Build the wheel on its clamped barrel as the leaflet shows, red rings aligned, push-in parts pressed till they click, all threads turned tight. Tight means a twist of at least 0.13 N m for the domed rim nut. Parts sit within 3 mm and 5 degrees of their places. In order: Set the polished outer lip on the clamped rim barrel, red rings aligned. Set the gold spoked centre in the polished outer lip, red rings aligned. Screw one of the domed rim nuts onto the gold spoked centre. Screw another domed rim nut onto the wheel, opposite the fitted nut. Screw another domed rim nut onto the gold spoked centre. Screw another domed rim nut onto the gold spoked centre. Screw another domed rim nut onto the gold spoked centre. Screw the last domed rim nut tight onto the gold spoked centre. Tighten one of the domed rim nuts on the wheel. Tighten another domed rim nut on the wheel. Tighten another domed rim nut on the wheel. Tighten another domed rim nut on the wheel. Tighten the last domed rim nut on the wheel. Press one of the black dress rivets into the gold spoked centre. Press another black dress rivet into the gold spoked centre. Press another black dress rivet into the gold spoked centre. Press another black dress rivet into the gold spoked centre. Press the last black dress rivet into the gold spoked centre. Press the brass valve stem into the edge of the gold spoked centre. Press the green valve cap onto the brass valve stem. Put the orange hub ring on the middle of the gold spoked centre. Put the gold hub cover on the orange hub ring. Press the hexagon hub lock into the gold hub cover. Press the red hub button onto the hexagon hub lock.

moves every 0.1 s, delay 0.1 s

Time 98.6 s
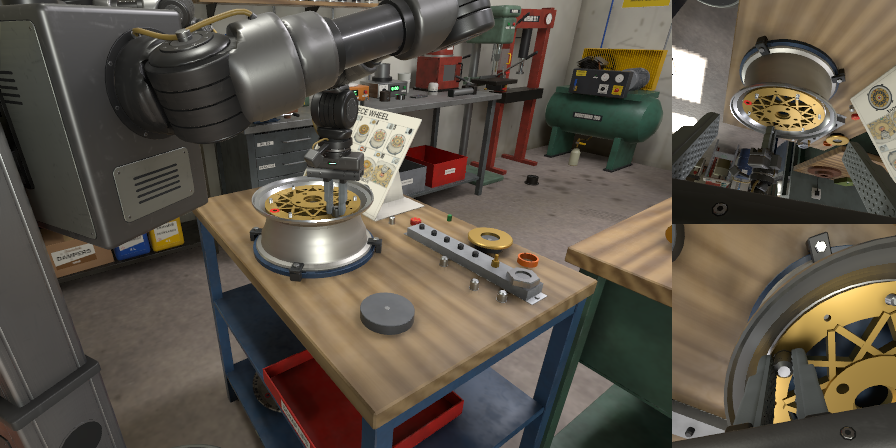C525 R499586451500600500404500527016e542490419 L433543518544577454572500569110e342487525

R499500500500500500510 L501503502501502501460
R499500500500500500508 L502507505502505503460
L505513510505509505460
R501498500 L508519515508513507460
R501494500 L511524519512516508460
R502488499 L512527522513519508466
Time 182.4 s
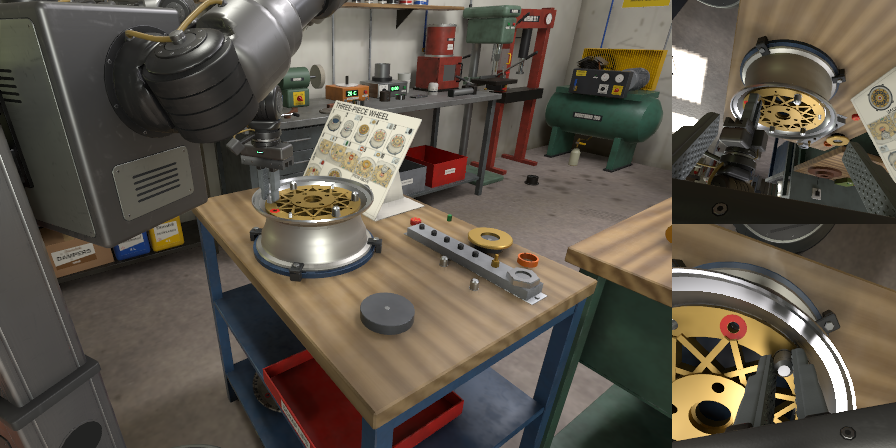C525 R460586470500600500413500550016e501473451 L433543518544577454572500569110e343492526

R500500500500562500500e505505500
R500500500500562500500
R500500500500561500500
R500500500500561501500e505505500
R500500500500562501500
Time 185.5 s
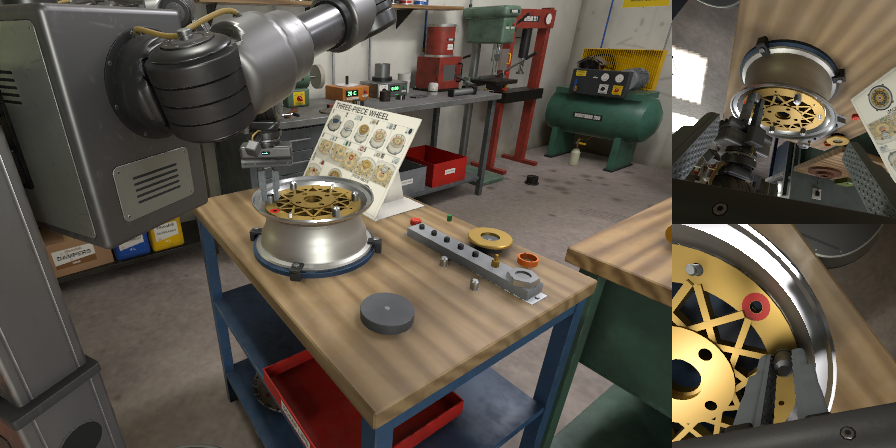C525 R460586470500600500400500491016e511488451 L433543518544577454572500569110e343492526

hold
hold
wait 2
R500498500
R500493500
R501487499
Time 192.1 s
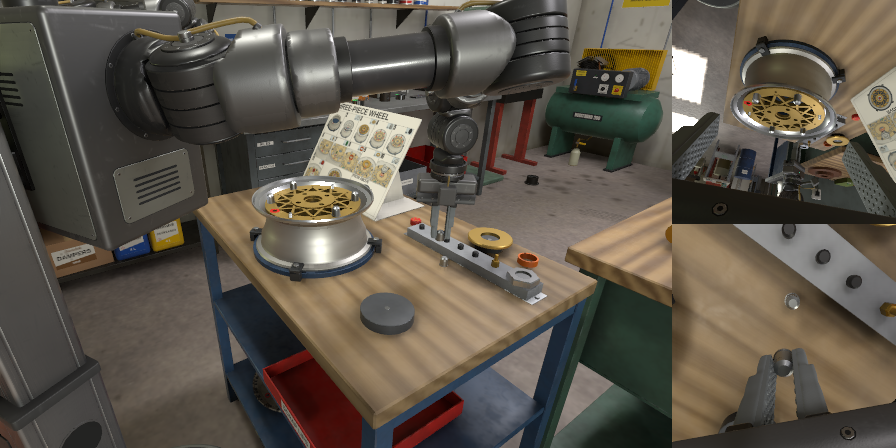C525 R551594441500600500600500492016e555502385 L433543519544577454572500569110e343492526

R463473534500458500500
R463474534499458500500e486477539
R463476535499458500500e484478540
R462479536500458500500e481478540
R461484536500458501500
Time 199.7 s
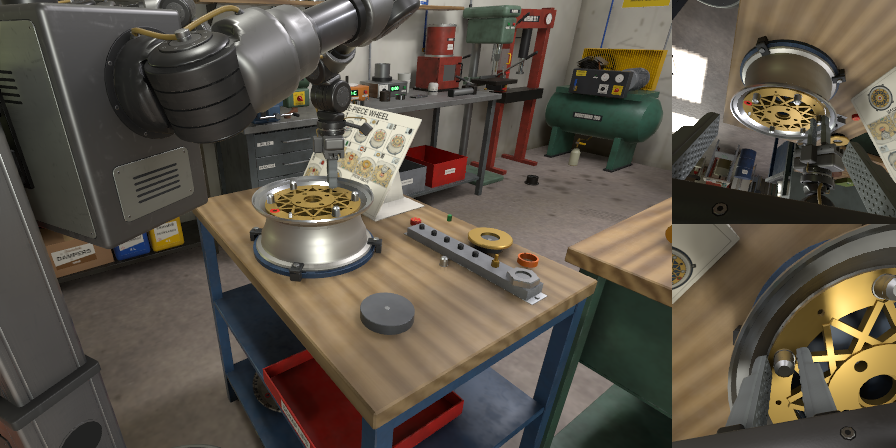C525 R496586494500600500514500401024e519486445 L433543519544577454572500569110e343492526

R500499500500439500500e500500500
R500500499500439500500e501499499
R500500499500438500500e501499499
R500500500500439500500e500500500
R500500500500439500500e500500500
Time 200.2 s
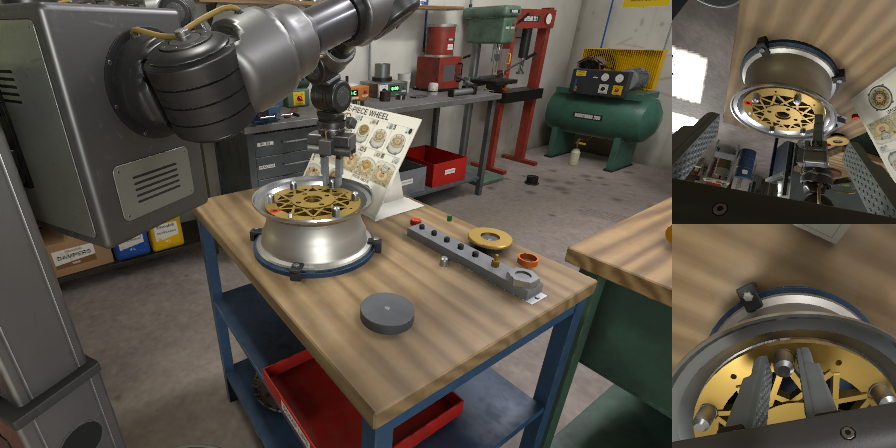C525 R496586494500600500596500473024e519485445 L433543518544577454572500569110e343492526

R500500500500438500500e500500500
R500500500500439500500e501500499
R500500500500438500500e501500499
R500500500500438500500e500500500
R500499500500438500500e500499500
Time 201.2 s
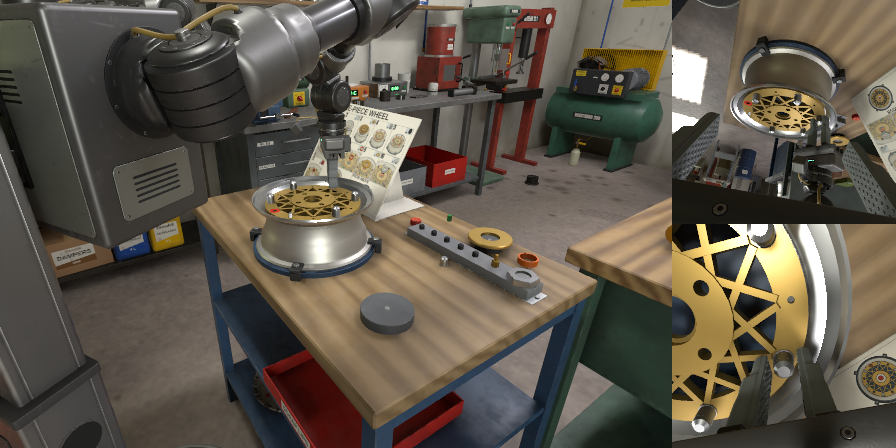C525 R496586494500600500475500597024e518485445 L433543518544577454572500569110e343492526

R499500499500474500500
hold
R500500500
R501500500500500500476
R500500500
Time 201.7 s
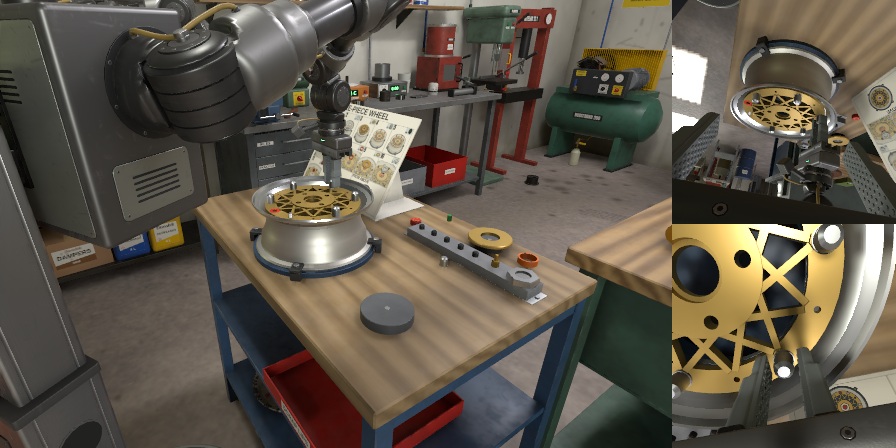C525 R496586494500600500445500583024e517482445 L433543518544577454572500569110e343492526

hold
hold
hold
hold
R500500500500513500500
R500500500500535500500
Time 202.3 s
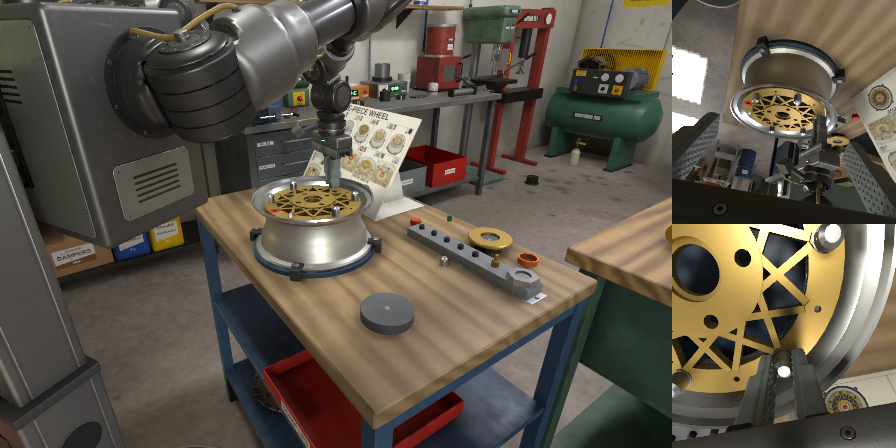C525 R496586494500600500444500583015e517482445 L433543518544577454572500569110e343492526

R500500500500553500500
R500500500500560500500
R500500500500561500500
R500500500500562500500
R500500500500562500500
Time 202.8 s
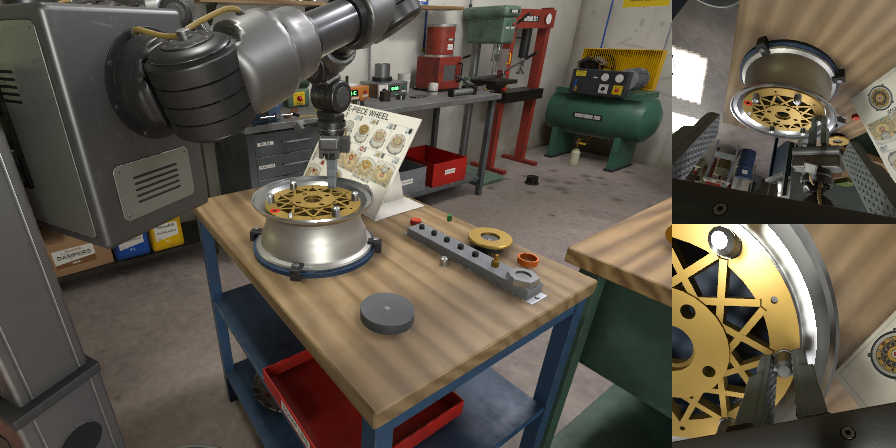C525 R496586494500600500522500598015e520488445 L433543518544577454572500569110e343492526

R500500500501561500500e506510498
R500500500501561500500
R500500500501561500500
R500500500500562500500
R500500500500562500500e501503500
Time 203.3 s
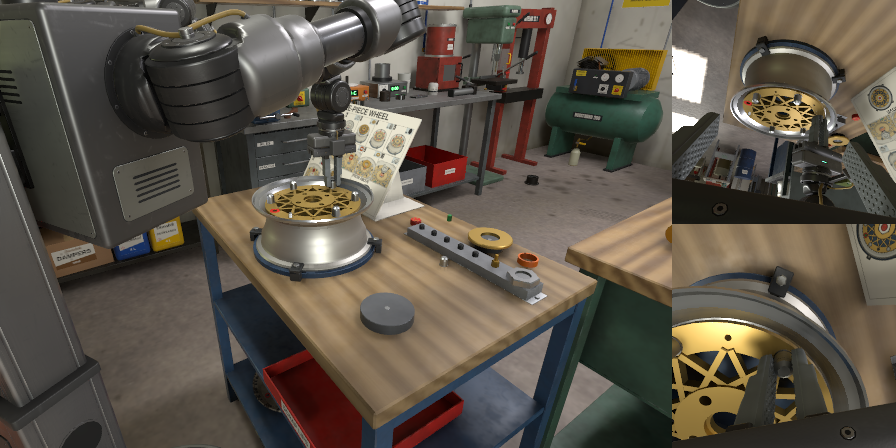C525 R496586494500600500595500530015e523493444 L433543519544577454572500569110e343492526

R500500500500561500500
R500500500500562500500e499496500
R500500500500562500500
R500500500500562500500e499497500
R500500500500561500500e499497500
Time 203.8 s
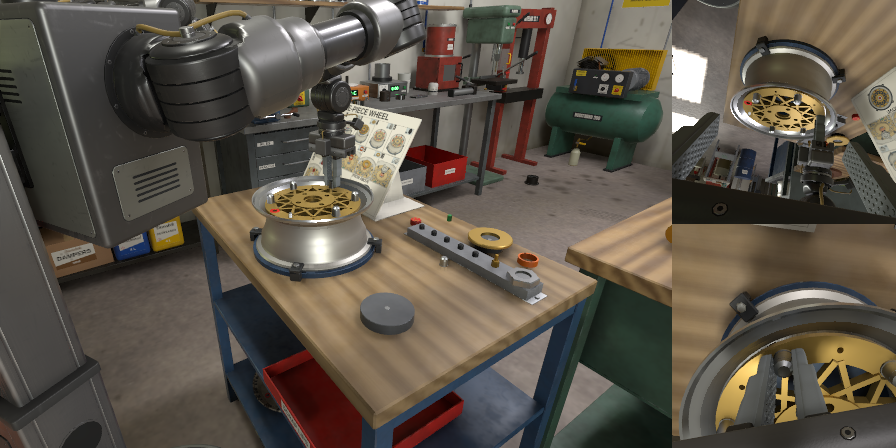C525 R496586494500600500573500432015e523495444 L433543518544577454572500569110e343492526

R500500500500561500500
R500500500500562500500e500500500
R500500500500562500500
R500500500500561500500e499497500
R500500500500561500500
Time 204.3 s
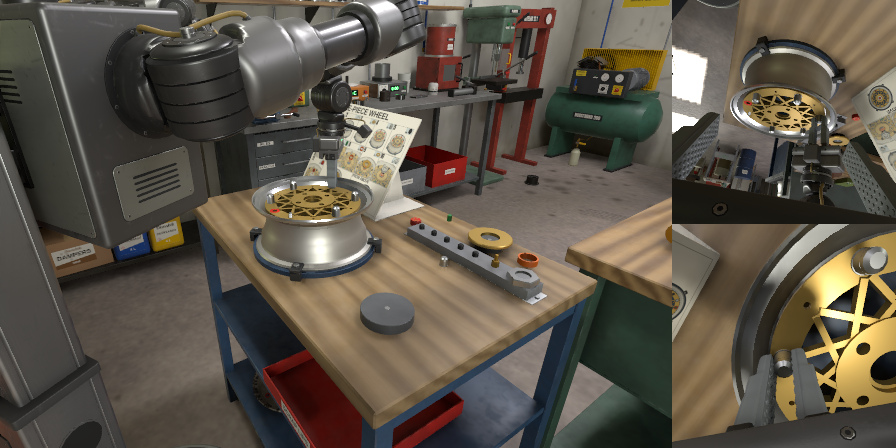C525 R496586494500600500477500403015e523495444 L433543518544577454572500569110e343492526

R500500500500561500500e499496500
R500500500500562500500e499497500
R500500500500561500500e499497500
R500500500500561500500e500501500
R500500500500561500500
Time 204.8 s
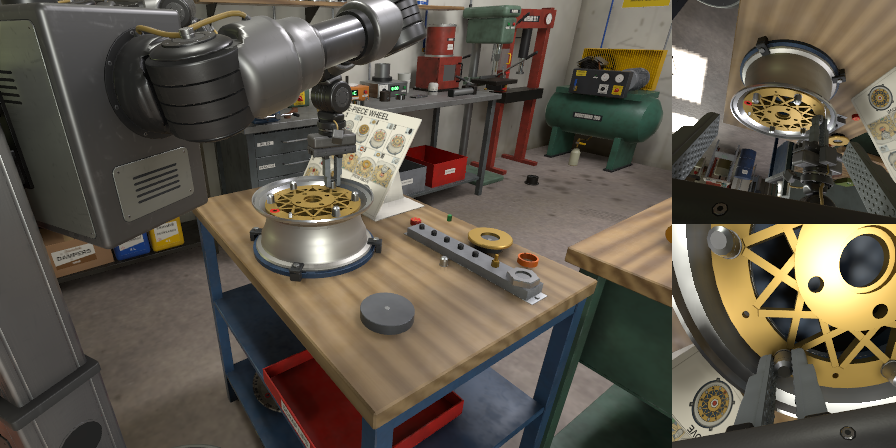C525 R496586494500600500404500470015e523494444 L433543518544577454572500569110e343492526

R500500500500561500500e502507500
R500500500500549500500
R500500500500527500500
hold
hold
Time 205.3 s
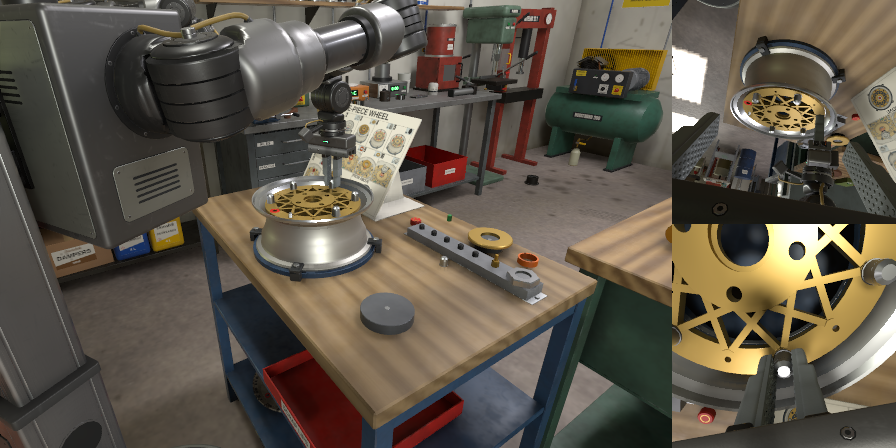C525 R496586494500600500415500553015e524497444 L433543518544577454572500569110e343492526

hold
R500500500500500500510
R500500500500500500509
hold
hold
R500500500500488500500
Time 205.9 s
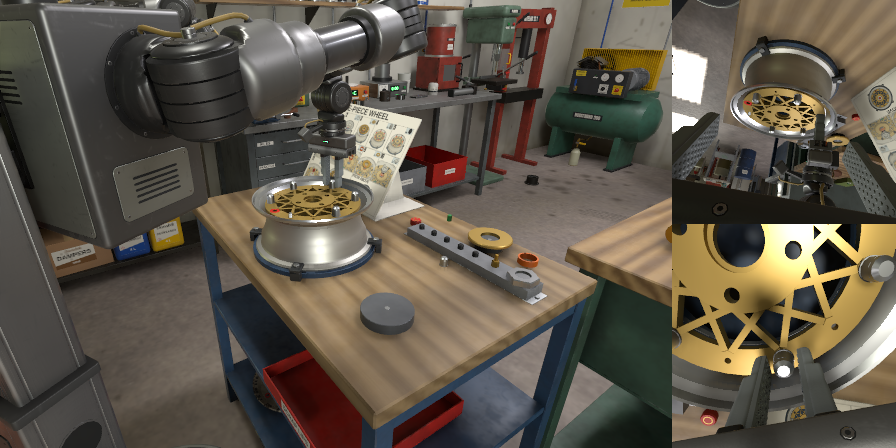C525 R496586494500600500415500553024e524497444 L433543518544577454572500569110e343492526

R500500500500465500500
R500499500500447500500
R499499500500439500500e495486501
R499500499500439500500
R500500499500439500500
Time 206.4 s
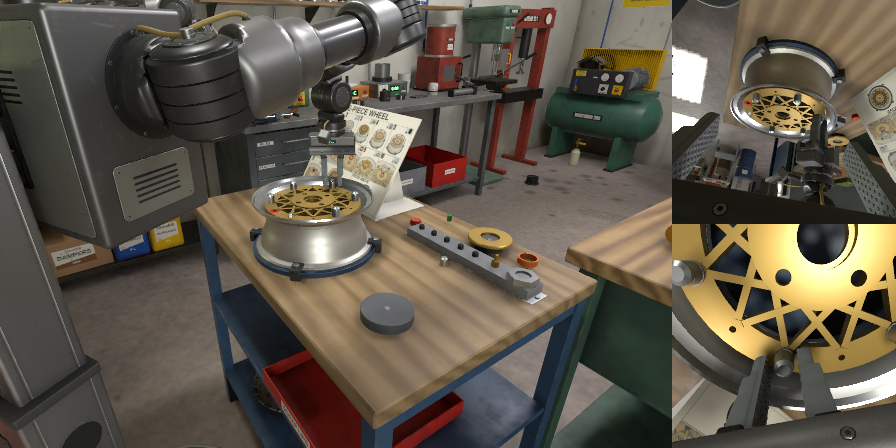C525 R496586494500600500401500485024e523494444 L433543518544577454572500569110e343492526

R500500500500439500500
R500500500500439500500e494487501
R500500500500439500500
R500499500501439500500
R500499500500438500500
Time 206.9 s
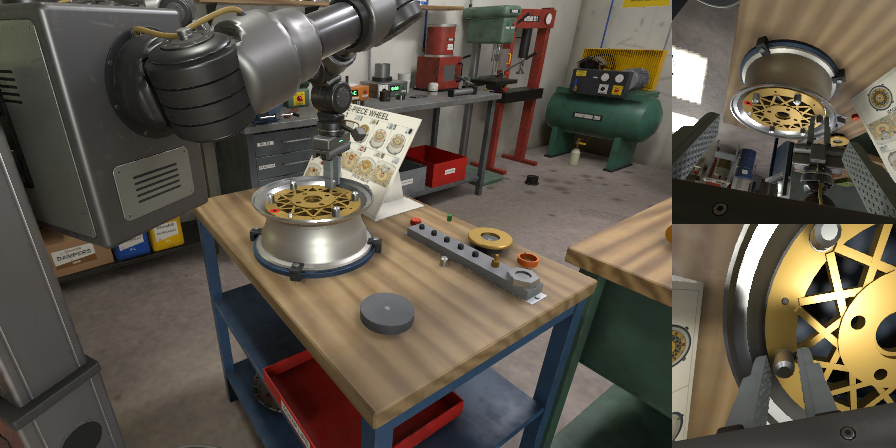C525 R496586494500600500462500407024e520488445 L433543518544577454572500569110e343492526

R500499499500438500500e497494500
R500500500500439500500e500500500
R500500500500439500500
R501500500500439500500e501501500
R500499500500438500500
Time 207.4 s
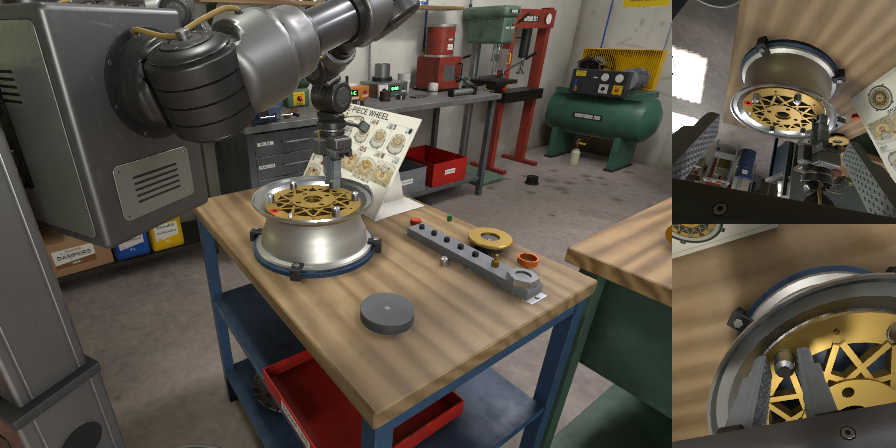C525 R496586494500600500562500421024e519486445 L433543519544577454572500569110e343492526

R500500499500439500500e502502499
R500500500501439500500
R500500500500439500500e502503499
R500499500500438500500
R500500500500438500500e501502500
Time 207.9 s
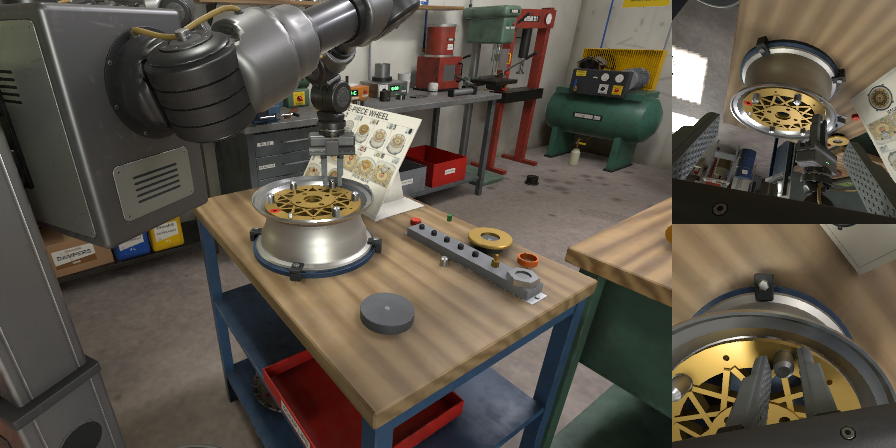C525 R496586494500600500599500514024e519485445 L433543518544577454572500569110e343492526

R500500500500438500500
R500500500500439500500e501502500
R500500500500439500500
R500500500500439500500e502504500
R500500499500438500500
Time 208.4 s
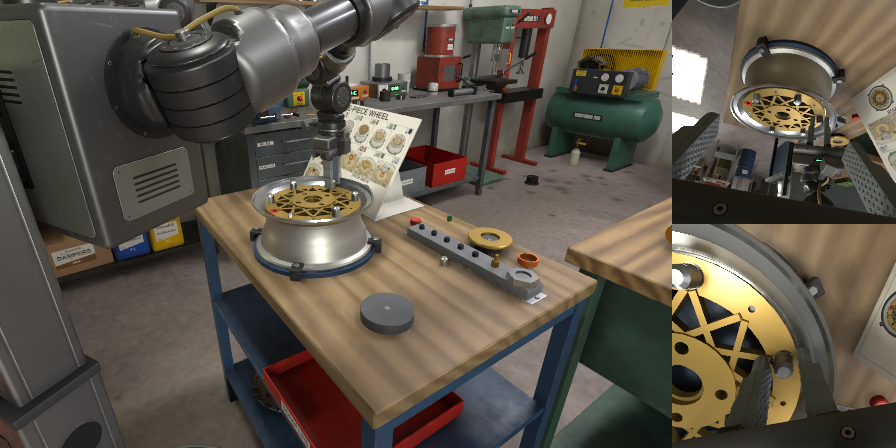C525 R496586494500600500537500593024e519486445 L433543518544577454572500569110e343492526

R499500499500439500500
R500499500500438500500
R500499500500451500500
R500500500500473500500
hold
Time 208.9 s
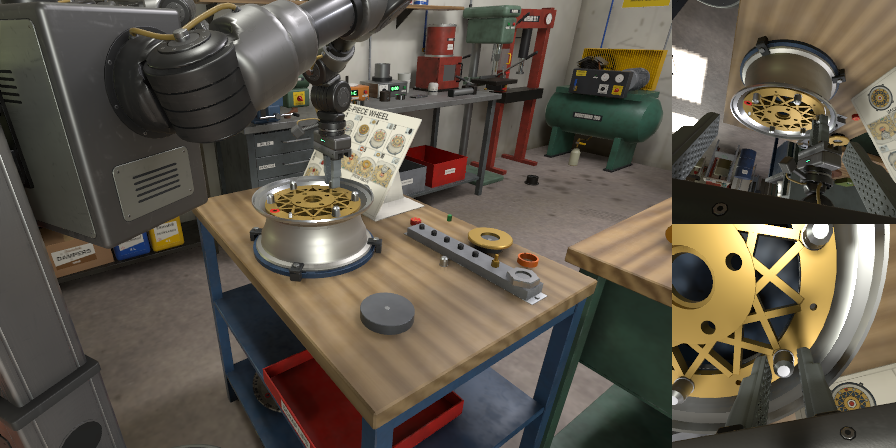C525 R496586494500600500451500587024e517483445 L433543518544577454572500569110e343492526

hold
R500500500500500500476
hold
hold
hold
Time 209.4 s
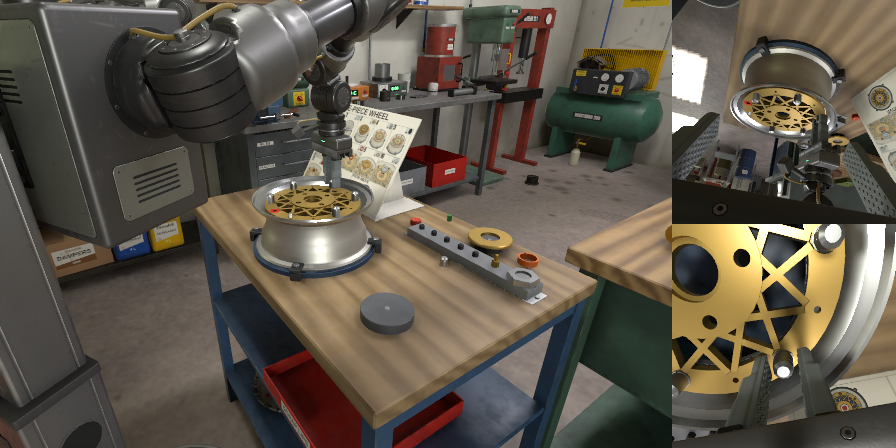C525 R496586494500600500444500583018e517482445 L433543518544577454572500569110e343492526

hold
hold
R500499500500513500500
R500500500500535500500
R500500500500553500500
R500500500500560500500
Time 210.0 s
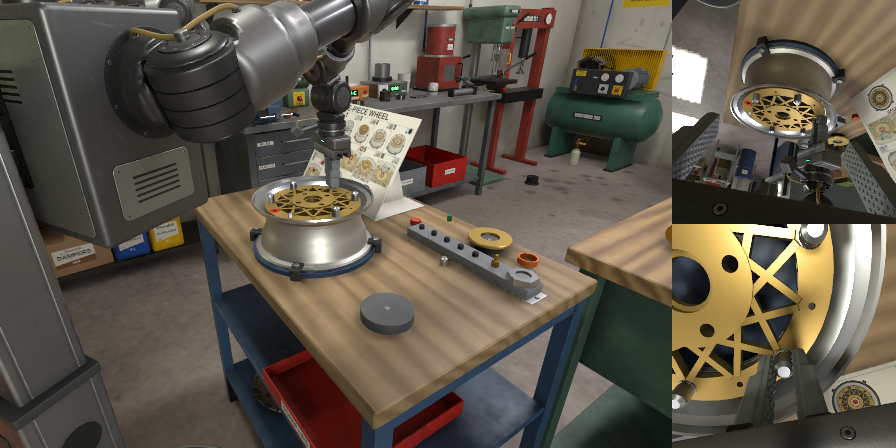C525 R496586494500600500462500593016e517484445 L433543519544577454572500569110e343492526

R500500500500562500500
R500500500500562500500
R500500500500561500500
R500500500500561500500
R500500500501561500500e506511498
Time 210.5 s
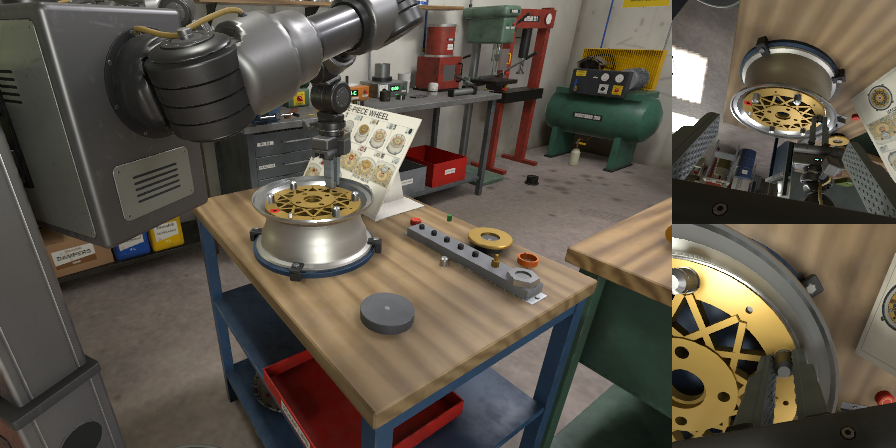C525 R496586494500600500560500580016e521490444 L433543519544577454572500569110e343492526

R500500500501562500500
R500500500501562500500
R500500500500562500500e501503500
R500500500500561500500
R500500500500561500500e499496500
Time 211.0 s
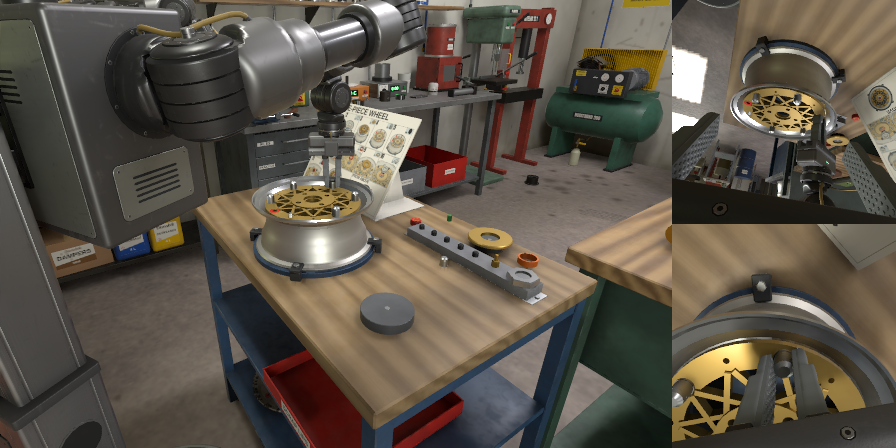C525 R496586494500600500599500488016e523495444 L433543518544577454572500569110e343492526

R500500500500561500500e499497500
R500500500500562500500e499497500
R500500500500562500500e500500500
R500500500500562500500
R500500500500561500500e500500500
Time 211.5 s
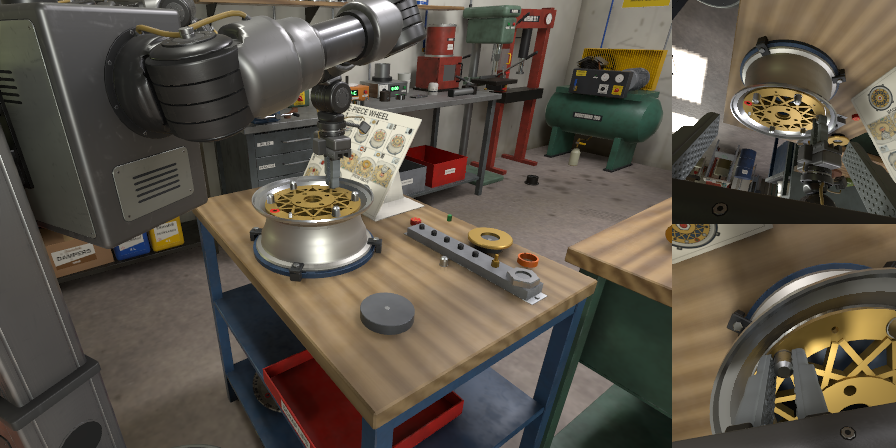C525 R496586494500600500539500408016e523494444 L433543518544577454572500569110e343492526

R500500500500562500500
R500500500500561500500e499497500
R500500500500561500500e500500500
R500500500500561500500e499497500
R500500500500561500500e500500500
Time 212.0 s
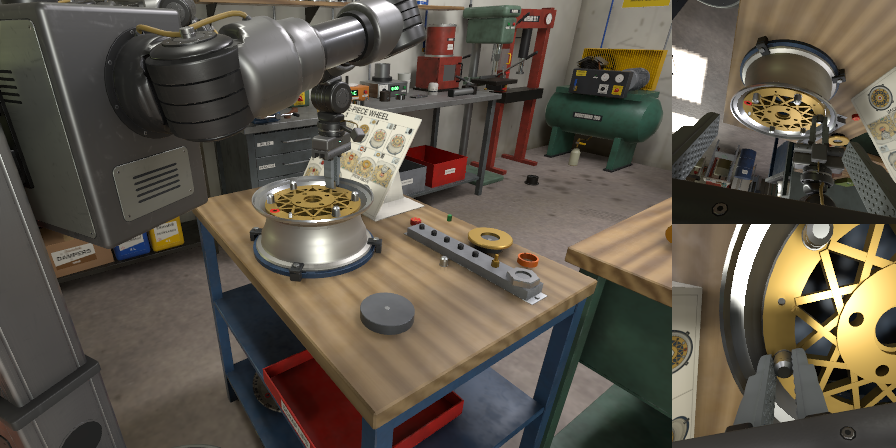C525 R496586494500600500449500414016e523495444 L433543518544577454572500569110e343492526

R500500500500561500500
R500500500500562500500e500500500
R500500500500562500500
R500500500500561500500e501504500
R500500500500549500500
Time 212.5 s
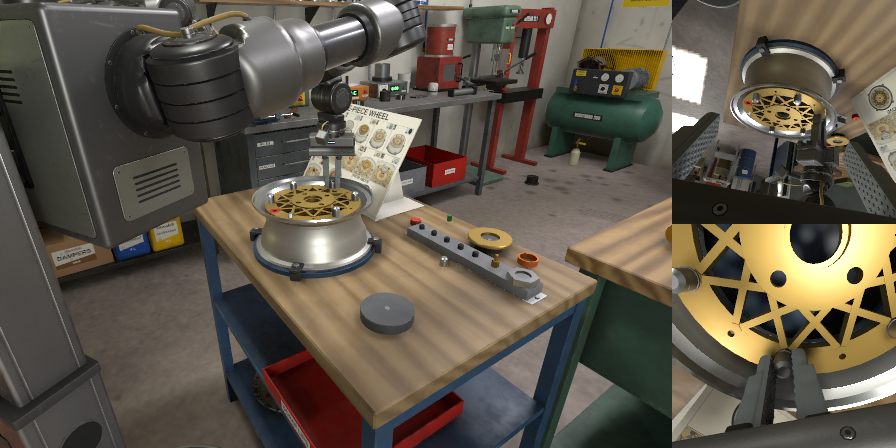C525 R496586494500600500400500501016e523495444 L433543518544577454572500569110e343492526

R500500500500527500500
hold
hold
hold
R500500500500500500510
R500500500500500500508
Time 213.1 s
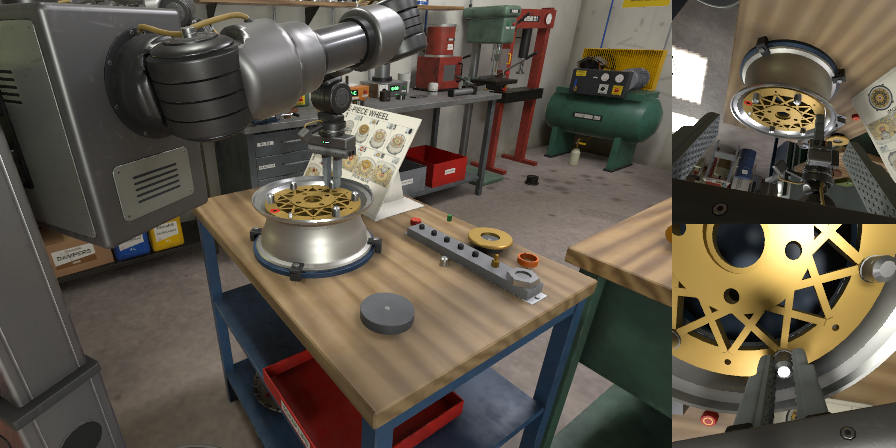C525 R496587494500600500416500554016e524497444 L433543518544577454572500569110e343492526

hold
hold
hold
R500499500
R500496500
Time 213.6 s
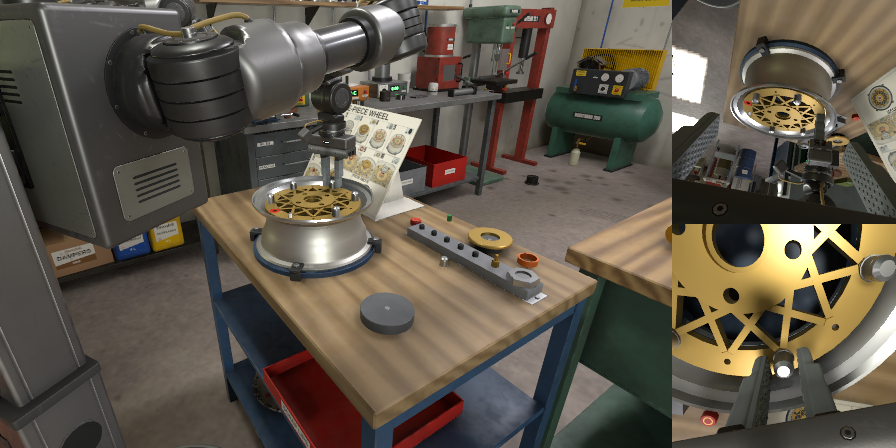C525 R496587494500600500416500554024e524497444 L433543519544577454572500569110e343492526

R500490500
R502484498500498500500e500484496
R506478495500494500500e502477492
R514477489500486500508e507473485
R523481483500478500500e514478479
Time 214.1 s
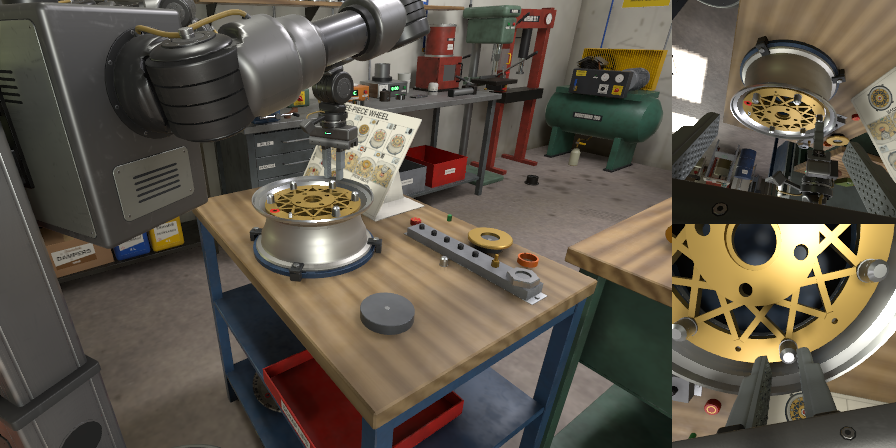C525 R497581493500600500414500551024e524492442 L433543519544577454572500569110e343492526

R531489476500470500500e520484473
R538497472500465500500e524491469
R542502470500461500500e525494466
R542504470500460500500
R541504470500460500500
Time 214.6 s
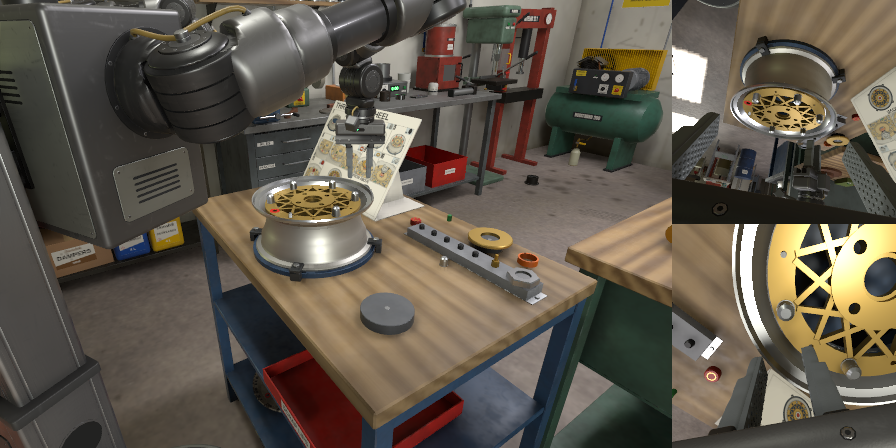C525 R515577481500600500400500495032e534485429 L433543518544577454572500569110e343492526

R541506469500459500500
R540510470500459499500
R539516472500459499500e518510471
R536522474499460500500e517517475
R534527475499460500500e517525476
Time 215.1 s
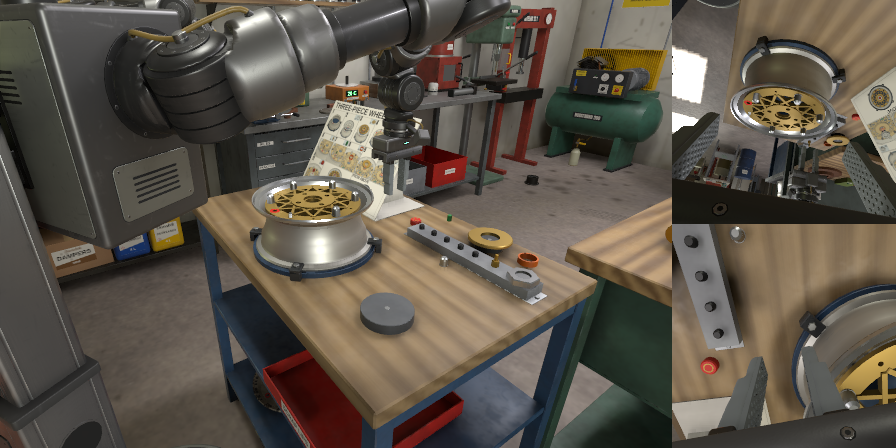C525 R534582466500600501426500433032e544486412 L433543518544577454572500569110e343492526

R533530476500459499500e515526477
R532532476500459499500e514527476
R532532476500460500500e511524479
R531533477500461500500e510526479
R529531479500465500500e507522484
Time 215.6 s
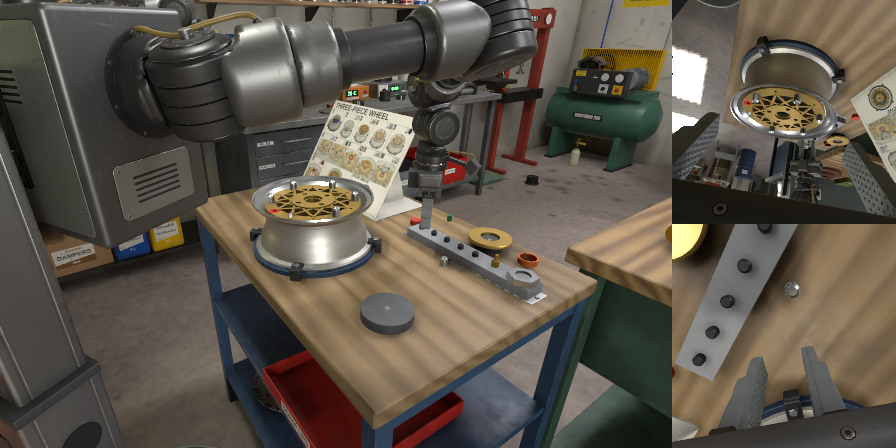C525 R550597454499600500485500401032e551498401 L433543518544577454572500569110e343492526

R523528483501472499500e505522487
R515522489501480499500e504517490
R508517493500488499500e503514494
R504509497500495500500e500506500
R501504500e501503499
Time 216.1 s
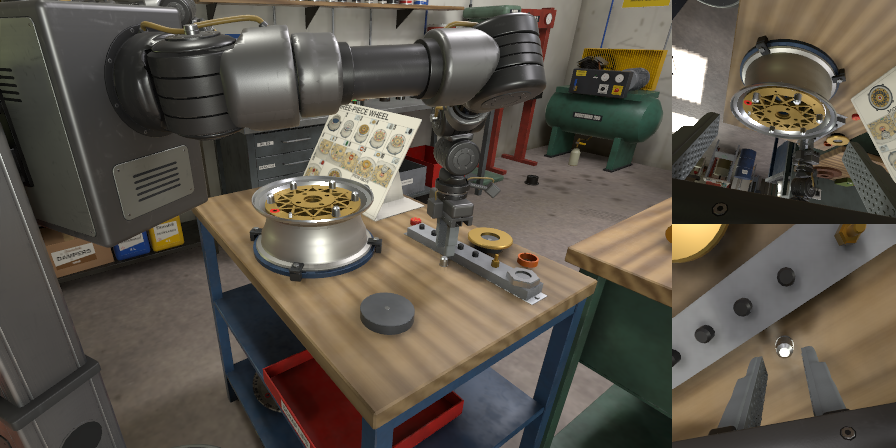C525 R559609448500600500523500403032e554508395 L433543518544577454572500569110e343492526

hold
hold
hold
R500503499
R500506499
R500511500
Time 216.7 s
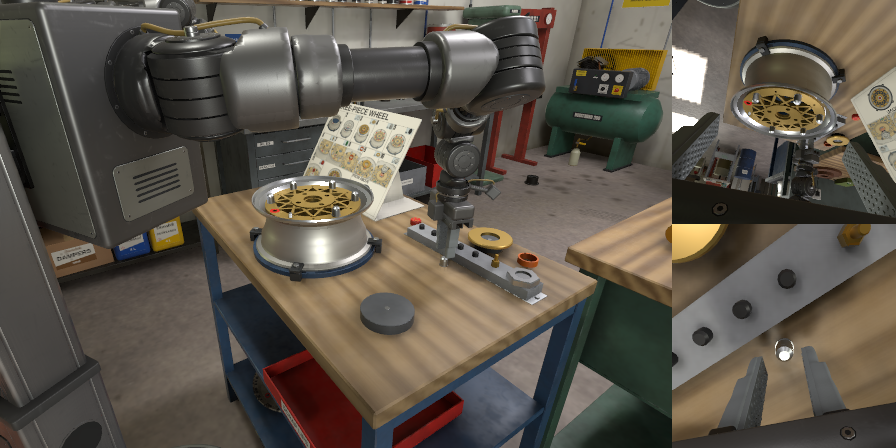C525 R559609448500600500523500403032e554509395 L433543518544577454572500569110e343492526

R500513500
R500513500
R500510500
R500505500
hold
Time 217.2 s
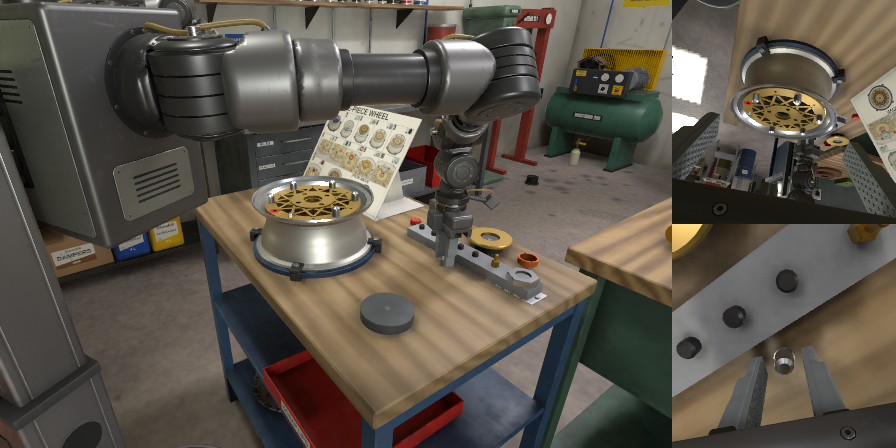C525 R559615448500600500523500403032e554512396 L433543518544577454572500569110e343492526

R500500500
R500500500500500500468
hold
hold
hold
hold
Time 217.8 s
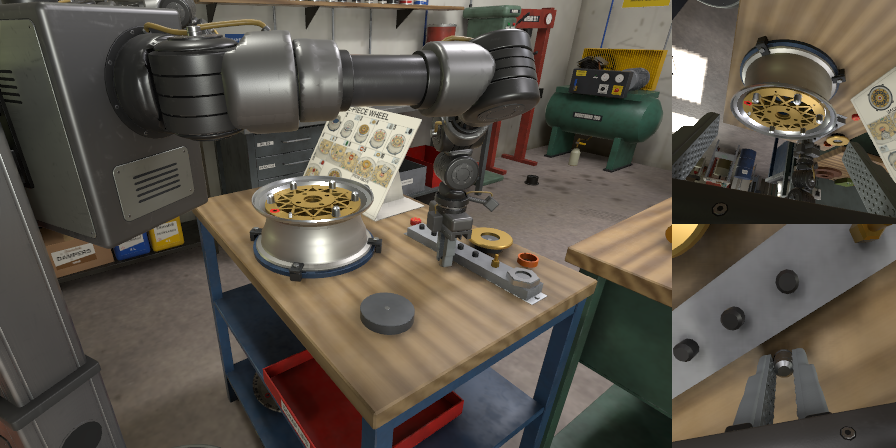C525 R559616448500600500523500403016e554513397 L433543518544577454572500569110e343492526

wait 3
R500494500
R499487500500499500500
R496477500500495500500
R493472499500490500500
R488469500500481500500
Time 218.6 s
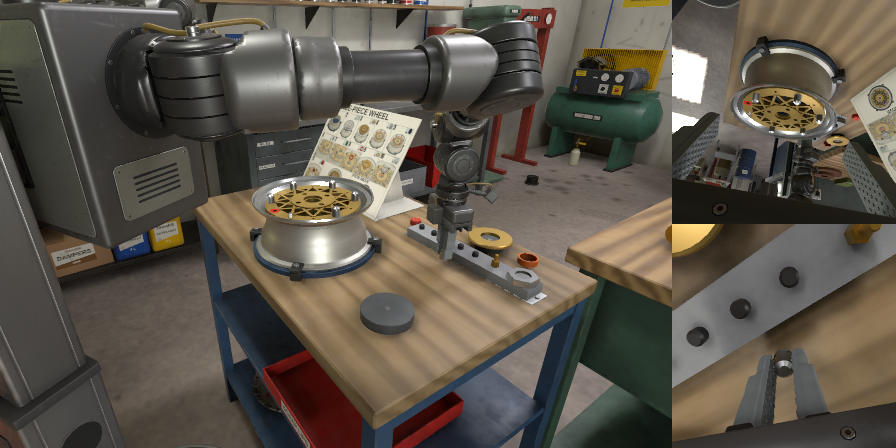C525 R558610448500600500527500404016e554510395 L433543518544577454572500569110e343492526

R482471500500473500500e499479497
R477474501500466500500
R475477501499462500500
R474479500499460500500
R474480500500460500500
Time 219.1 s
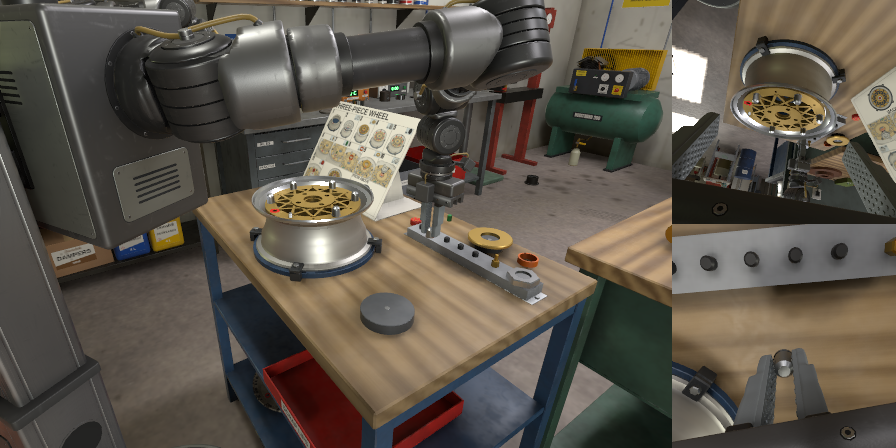C525 R550598448500600500567500425016e554501393 L433543518544577454572500569110e343492526

R473481500500459501500
R473480501500459501500e496481504
R473480501499460500500e495481507
R473480501500460500500e495483506
R473480500500459500500e495484505
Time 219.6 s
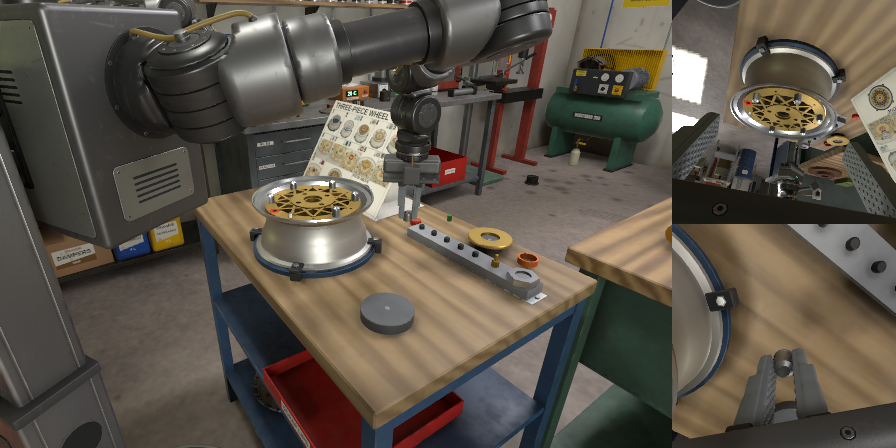C525 R536587448500600500600500493016e552493395 L433543518544577454572500569110e343492526

R474480501500459500500
R473482500499459500500
R472485500499460500500
R470488501499460501500
R469491501500459501500
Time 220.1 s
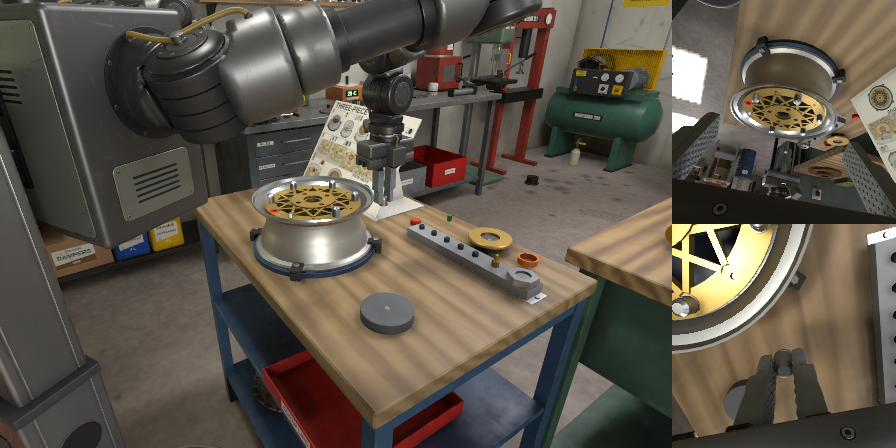C525 R522578448501600500581499559016e549486399 L433543518544577454572500569110e343492526

R468495501500459501500e491490517
R467497500500459500500
R467498500500460500500
R467499501500460500500
R467499501500460500500
